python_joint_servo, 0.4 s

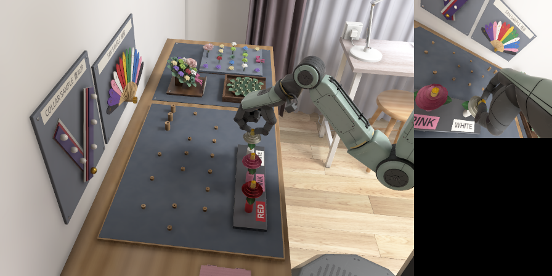R joints 1 -3 133 3 -93 -4, 506 23 123, 0 0 -100, 100 8 0, 1, tips 23 41 128, 25 67 130, 8 54 76, -14 52 67. Torso joints 637. Base. Camera 204 868 809, 37 -68 -63, -86 -50 4
arm.servo_j([0.020, -0.048, 2.313, 0.059, -1.621, -0.075])
arm.gripper.move(0.001)
arm.move_thumb(0.023, 0.041, 0.128)
arm.move_index(0.025, 0.067, 0.130)
arm.move_middle(0.008, 0.054, 0.076)
arm.move_ring(-0.014, 0.052, 0.067)
torso.move(0.637)
base.move(0.000, 0.000, 0.000)

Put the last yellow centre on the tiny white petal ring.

arm.gripper.move(0.003)
arm.move_thumb(0.023, 0.039, 0.128)
arm.move_index(0.025, 0.068, 0.130)
arm.move_middle(0.008, 0.053, 0.077)
arm.move_ring(-0.013, 0.051, 0.068)
